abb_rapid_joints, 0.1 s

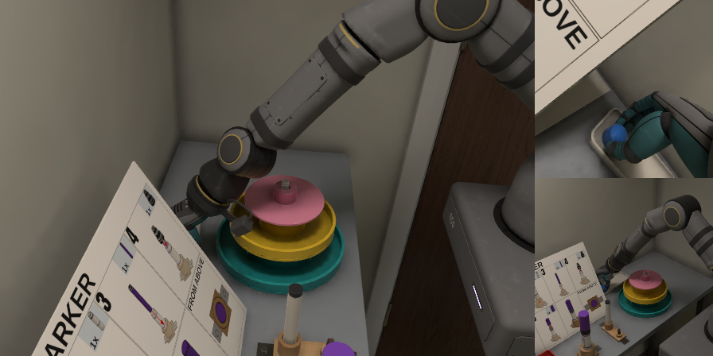R joints 2 48 5 94 50 4 -59, 598 44 26, 0 0 -100, 98 18 0, 23, tips 13 20 104, 18 56 105, 3 56 105. Torso joints 523. Base. Camera 442 597 593, 3 -81 -58, -100 -8 5
MoveAbsJ [2.3,47.7,4.8,93.7,50.0,3.6,-59.4], vmax, fine, tool0;
g_MoveTo 23.2;
Set_thumb [12.9,20.3,104.2];
Set_index [17.6,56.0,105.2];
Set_middle [2.8,56.1,104.8];
Set_torso [523.1];
Set_base [0.0,0.0,0.0];

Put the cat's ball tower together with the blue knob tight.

MoveAbsJ [0.7,43.2,1.7,94.2,48.1,10.0,-59.5], vmax, fine, tool0;
g_MoveTo 8.2;
Set_thumb [14.0,35.8,100.4];
Set_index [17.7,45.0,102.2];
Set_middle [3.1,51.8,103.6];
Set_base [0.1,-0.1,0.0];
